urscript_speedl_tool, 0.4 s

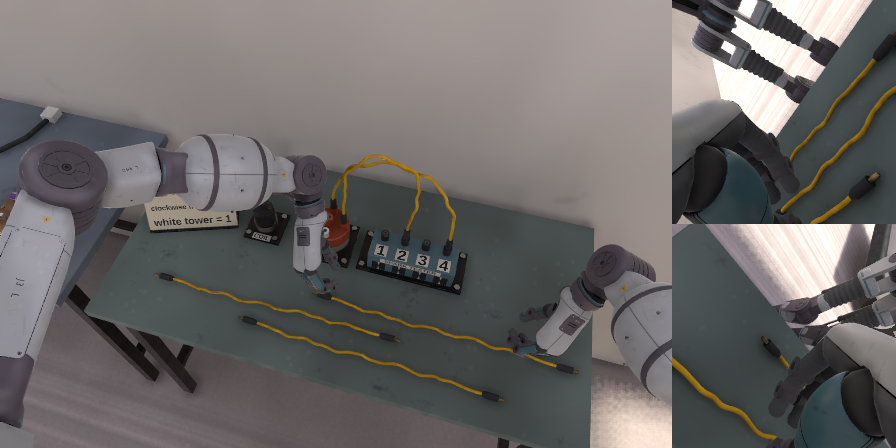R 381 1023 424, -32 83 45, -45 29 -85, 20, tips 21 38 153, 34 78 155, 9 79 155. L -28 1023 559, 47 88 -2, 26 -12 96, 20, tips 22 -38 153, 34 -78 155, 9 -79 154. Camera 1149, -1 83 56, 100 2 0

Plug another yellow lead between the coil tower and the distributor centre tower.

speedl(in_tool([0.158, 0.021, 0.015, -0.42, 0.56, -0.14]), a=5) # right
rq_move(211) # right
set_thumb([0.000, 0.000, 0.000]) # right
set_index([0.000, 0.000, 0.000]) # right
set_middle([0.000, 0.000, 0.000]) # right
speedl(in_tool([0.018, -0.024, 0.089, 0.23, 0.60, 0.07]), a=5) # left
rq_move(214) # left
set_thumb([0.000, 0.000, 0.000]) # left
set_index([0.000, 0.000, 0.000]) # left
set_middle([0.000, 0.000, 0.000]) # left
